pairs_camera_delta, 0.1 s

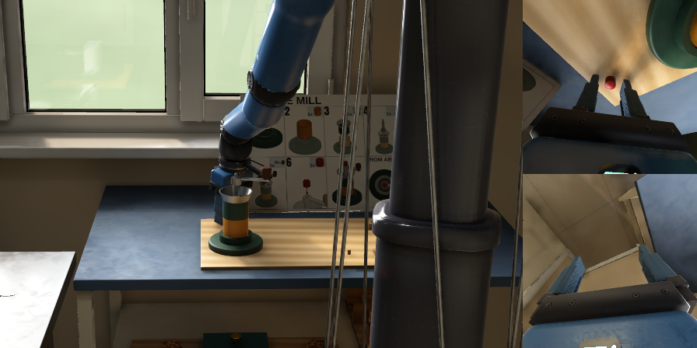R 741 -12 1840, -2 95 31, -97 -9 21, 94. L -79 99 2039, -12 91 40, -68 22 -70, 38. Base. Camera 1513, 2 -95 -31

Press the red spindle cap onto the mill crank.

L: position x=+0 y=+0 z=+0 grip=-38 | base forward=+0 left=+0 turn_left=+0.0
